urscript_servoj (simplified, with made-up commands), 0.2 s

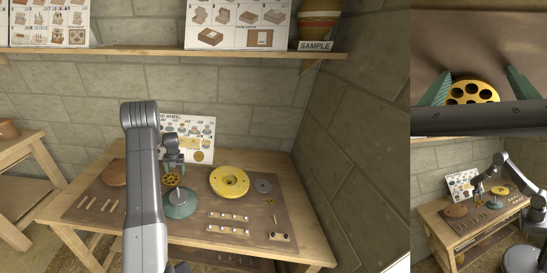R joints 20 60 67 0 53 12, 608 -270 28, 0 1 -100, -54 -84 -1, 83. Torso joints 468. Base. Camera -91 -47 730, 72 -44 -54, -52 -85 0
servoj([0.3536, 1.0441, 1.1649, 0.0064, 0.9316, 0.2159])
rq_move(63)
set_torso([0.468])
set_base([0.000, 0.000, 0.0000])

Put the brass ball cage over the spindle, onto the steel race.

servoj([0.3533, 1.0226, 1.1723, 0.0048, 0.9380, 0.2172])
rq_move(35)
set_base([0.000, 0.000, 0.0004])
